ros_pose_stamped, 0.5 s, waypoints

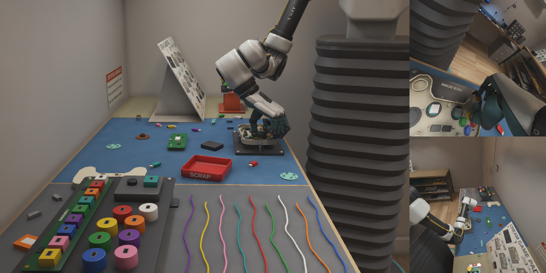R 353 -233 34, 0 0 -100, -8 100 0, 10, tips 18 28 107, 18 64 107, 6 44 68, -10 41 61, -22 40 55. Base. Camera 1354 -30 372, -89 -35 -31, -36 93 0
pose: {position: {x: 0.3533, y: -0.2334, z: 0.0338}, orientation: {x: 0.038, y: -0.999, z: 0.001, w: 0.002}}
gripper: {position: 0.0104}
thumb: {thumb_x: 0.0176, thumb_y: 0.0285, thumb_z: 0.1068}
index: {index_x: 0.0178, index_y: 0.0641, index_z: 0.1074}
middle: {middle_x: 0.0065, middle_y: 0.0436, middle_z: 0.0685}
ring: {ring_x: -0.0095, ring_y: 0.0413, ring_z: 0.0610}
little: {little_x: -0.0216, little_y: 0.0404, little_z: 0.0553}
base: {forward: 0.0000, left: 0.0000, turn_left: 0.000}

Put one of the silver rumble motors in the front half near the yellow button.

pose: {position: {x: 0.3536, y: -0.2324, z: 0.0613}, orientation: {x: 0.037, y: -0.999, z: 0.002, w: 0.001}}
gripper: {position: 0.0111}
thumb: {thumb_x: 0.0175, thumb_y: 0.0290, thumb_z: 0.1067}
index: {index_x: 0.0173, index_y: 0.0658, index_z: 0.1087}
middle: {middle_x: 0.0065, middle_y: 0.0435, middle_z: 0.0736}
ring: {ring_x: -0.0095, ring_y: 0.0413, ring_z: 0.0630}
little: {little_x: -0.0216, little_y: 0.0394, little_z: 0.0583}
